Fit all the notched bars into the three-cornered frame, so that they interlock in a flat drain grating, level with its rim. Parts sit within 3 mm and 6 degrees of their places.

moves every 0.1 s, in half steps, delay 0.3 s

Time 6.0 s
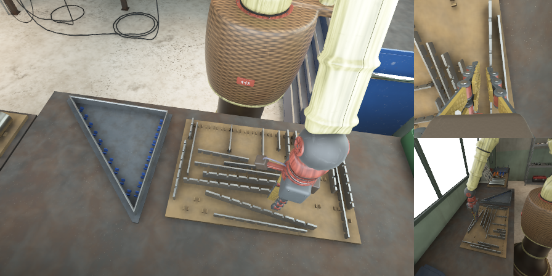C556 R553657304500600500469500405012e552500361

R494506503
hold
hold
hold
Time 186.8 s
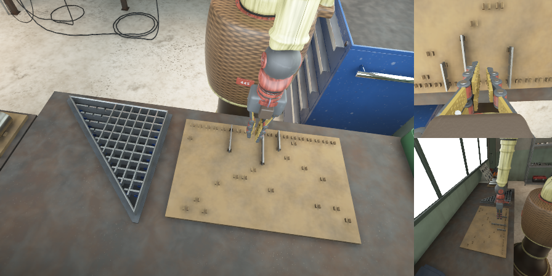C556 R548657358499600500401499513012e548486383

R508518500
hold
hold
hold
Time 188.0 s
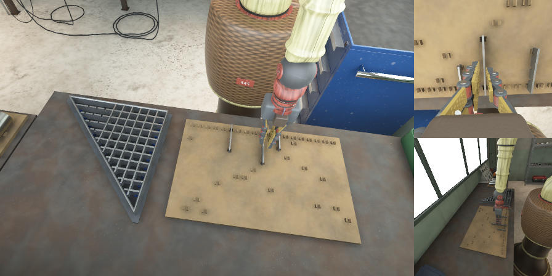C556 R556662356500600499401500513012e555491379

R497508503
R497516503
R497516503
R497510500499500499500
R499508501
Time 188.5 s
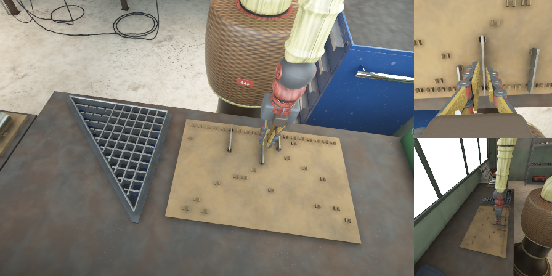C556 R556663356500600499401500513012e555492378

R500504503
R500500503
hold
R499498501500500500488
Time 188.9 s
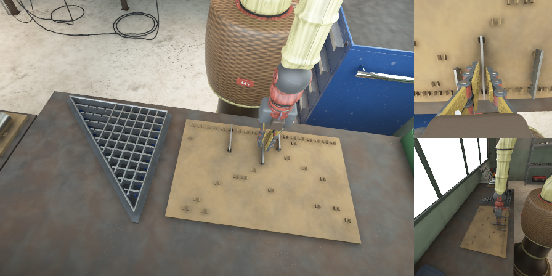C556 R556666356500600499401500513012e555495376

hold
hold
hold
hold
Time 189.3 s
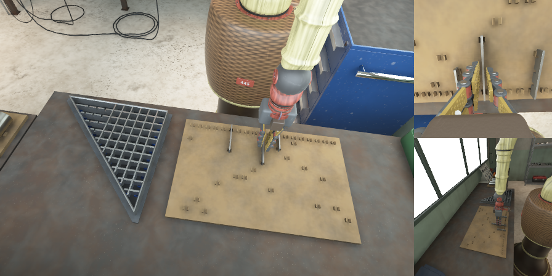C556 R556667356500600499401500513012e555495376

hold
hold
hold
hold
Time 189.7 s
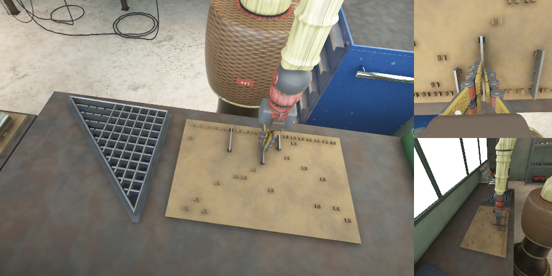C556 R556667356500600499401500513004e555495376

hold
hold
hold
hold
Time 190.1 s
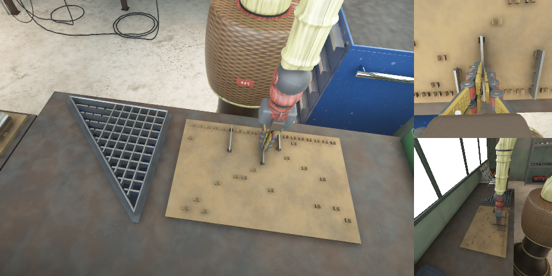C556 R556667356500600499401500513003e555495376

hold
R499496504
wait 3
R500484503
R500472503
R499462501
R496460501
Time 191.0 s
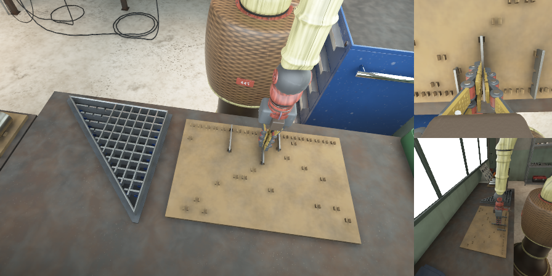C556 R556667356500600499401500513003e555495376

R482462504
R462468504
R438476502
R417484503
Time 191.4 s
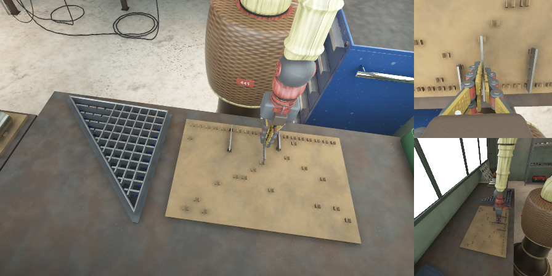C556 R556660356500600499401500512003e554489380

R395492505
R381494505
R373496507
R371498509500502503500
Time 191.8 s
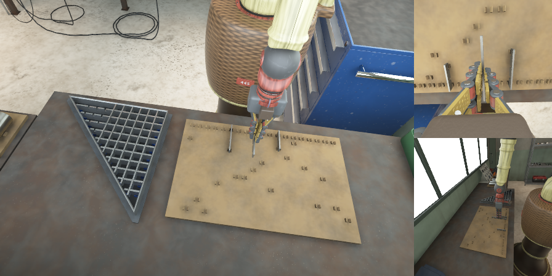C556 R543655356501600499401501512003e545485384

R371498509
R371498512
R371498514501502501500
R371498517
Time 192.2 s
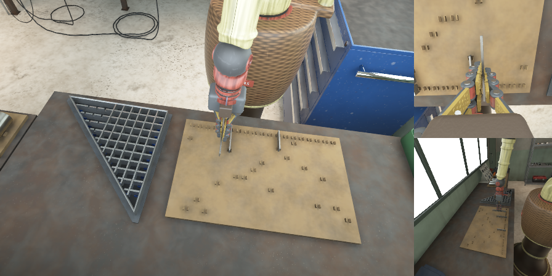C556 R517655357501600499401501513003e527486386

R373498521
R372498524
R375498530501502504500
R377498534
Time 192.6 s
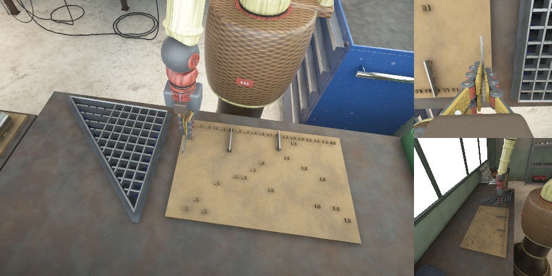C556 R489655359502600499401502514003e510488391

R378498538
R379498540500502503500
R382498546
R385498546
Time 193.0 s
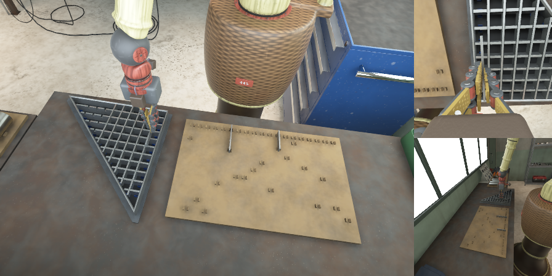C556 R461655365501600500401501515003e495492397

R399498540
R415498533
R438500525
R455502519
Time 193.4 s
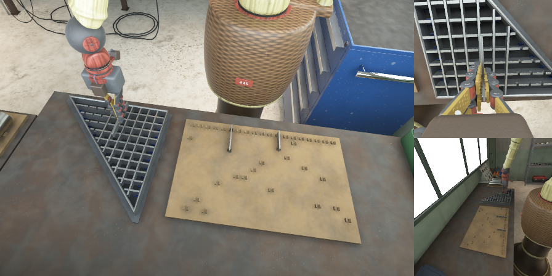C556 R435655374501600499401501516003e482497404

R474506514
R487508507
R497504503
R501500501
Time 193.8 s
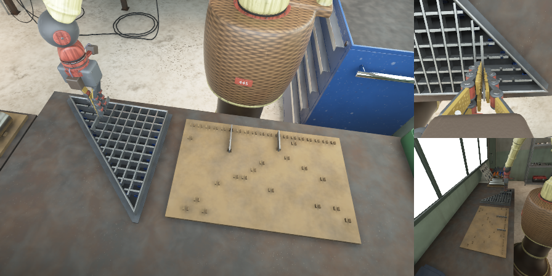C556 R420656380501600500401501516003e475502408

hold
hold
hold
hold
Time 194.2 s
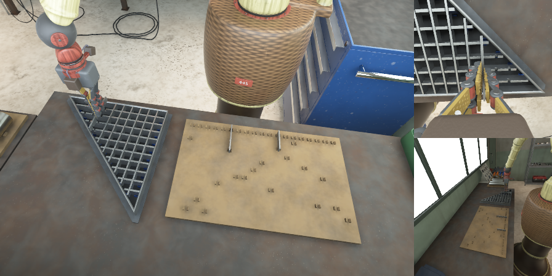C556 R418658380500600500401500516003e474503409

R506494500
hold
hold
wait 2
R500504503
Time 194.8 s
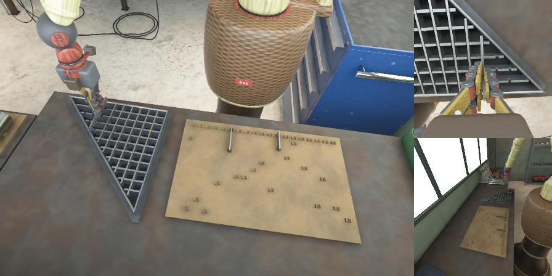C556 R419657380500600500401500516003e474503408

R499512501499502501500
R500514500
R500510500
R504508501
R504510501
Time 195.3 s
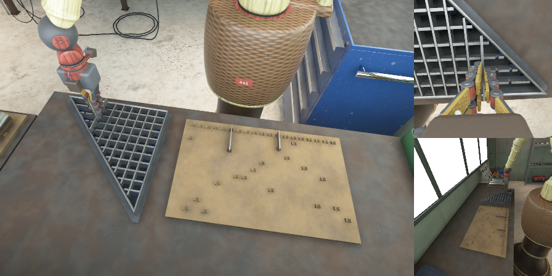C556 R418660380500600499401500517003e473505408

R501510501501500501500
R501506501
hold
hold
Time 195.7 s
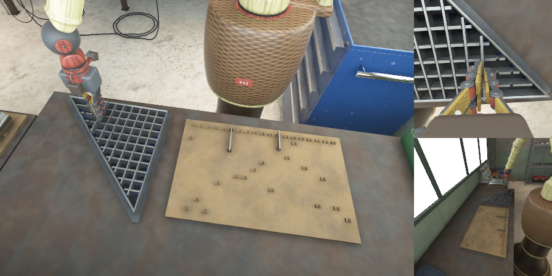C556 R418663380500600499401500517003e472507408

hold
R501496501
R501496501500500500510
R501496501500500500506
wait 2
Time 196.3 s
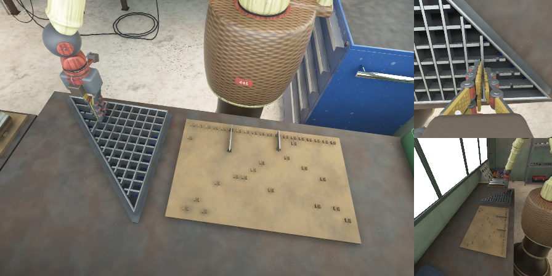C556 R418664380499600500401499516003e472508407

hold
hold
hold
hold
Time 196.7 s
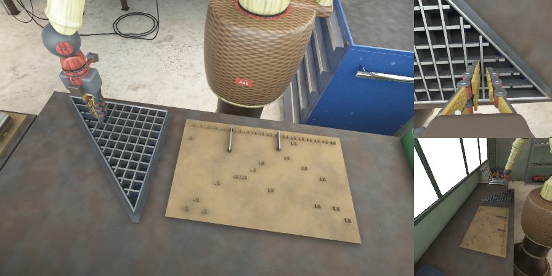C556 R418664380499600500401499516012e472508408

R503492500
R506486500
R516474499
R534466497
R559468492
R584476488
